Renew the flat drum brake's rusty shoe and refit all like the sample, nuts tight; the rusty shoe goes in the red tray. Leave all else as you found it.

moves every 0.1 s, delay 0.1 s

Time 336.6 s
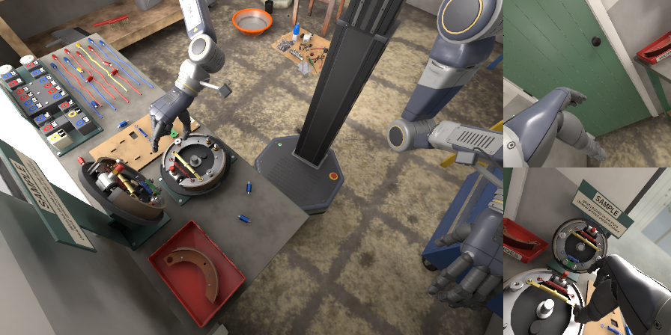C562 R449630339481594470434465434046t515507621i515591625m506544574r490540566l479539560e452576445 L593619262483596476556530577096t515512623i521394624m504394625r487393622l472396602e614630348

R482499515504500497500t501512491i501490486
R482499515505500497500t501511497i501490492
R483499515505500497500t501512499i501490498
R482499515504500497500i501488500
R482499515504500497500t500505500i501490500e500475503
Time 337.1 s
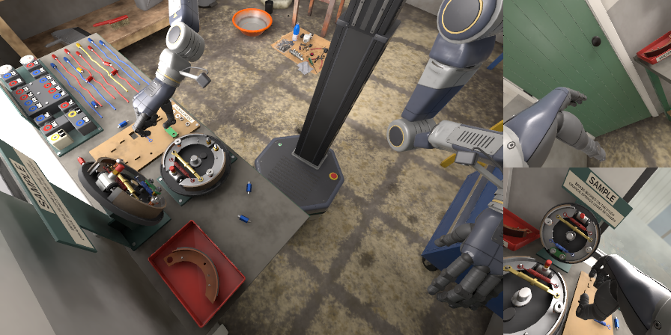C562 R438630347487597479432476431016t517526606i517570608m506544574r490540566l479539560e452561452 L593619262483596476556529577096t515512623i521394624m504394625r487393622l472396602e614630348

R482499515505500497500t500503500i500495500e500472501
R483500515505500497500t500501500i500499500e500473498
R483500514505500497500t500497499i501497499m500500499l500500499
R483501514505500497500t500499500i500499500m500499500l500501500
R483503514506500496500i500498500
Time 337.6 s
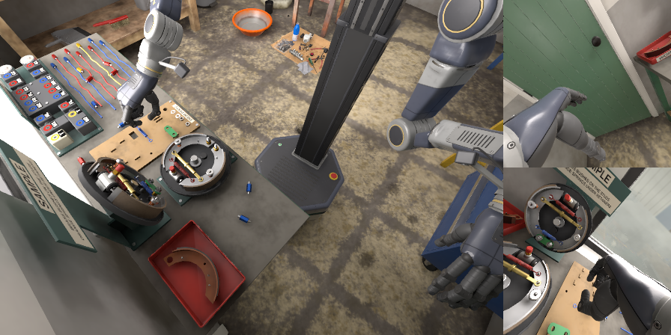C562 R429630355492599487431485429009t517530606i518563608m506544574r490540566l479539560e452549451 L593619262483596476556530577096t515512623i521394624m504394625r487393622l472396602e614630348

R484505513507499496500t500505499i500496499m500500498r500501498l500500499
R485506511506499496500t500501500i500499500m500501500r499500500l500499500e500482488
R486508511505500497500t501504498i501496498m500500499r500500499l500500499e499497494
R487511512504500498500t500500501i499502501m500500502r500500501l500500501e498505497
R489514511i500502501r500500501e498508499
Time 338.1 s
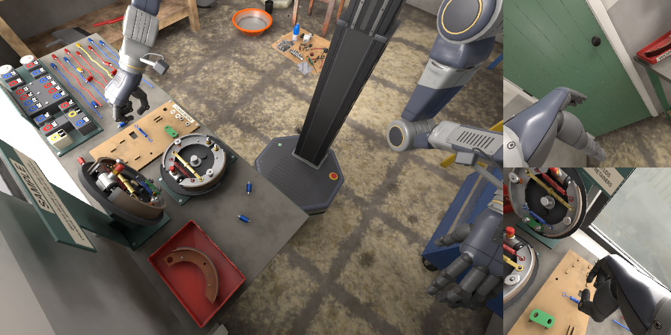C562 R420634361499600498431498428006t517531606i518560607m506544573r490540565l479539559e452540447 L593619262483596476556529578096t515512623i521394624m504394625r487393622l472396602e614630348

R491517510e498512501
R492519508i500501500e497515500
R494521506e497517500
R496522504e497517498
R498521503
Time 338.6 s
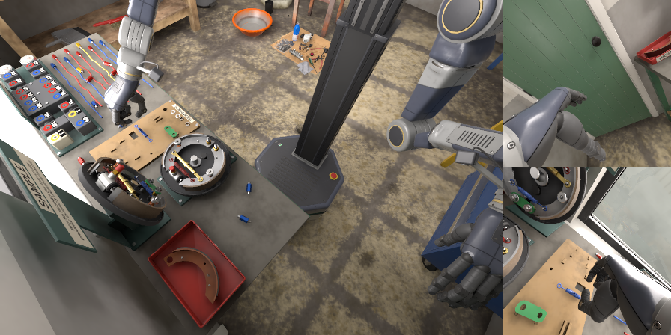C562 R414644366500600500431500428006t517532607i518562608m506544575r490540566l478539560e451547447 L593619262483596476556530577096t515512623i521394624m504394625r487393622l472396602e614630348

R499516502
R501512502
R501506501
hold
hold
